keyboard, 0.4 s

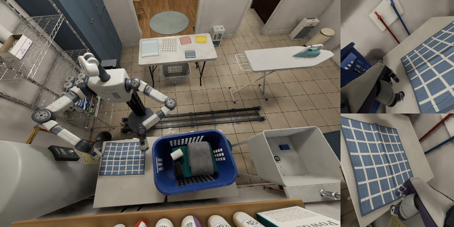R -664 1057 94, -28 93 23, 55 36 -76, 16, tips 15 25 124, 15 69 125, 6 43 75, -10 40 66, -22 39 59. L -275 1061 128, 1 100 -10, -8 10 99, 16, tips 15 -25 124, 15 -68 125, 7 -43 74, -10 -40 66, -21 -39 60. Base. Camera 2010, -3 92 40, 100 4 0

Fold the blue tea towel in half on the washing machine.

R> a17 r12 s28 k7 e13 l5 x1 L> d10 r13 s26 i2 x1
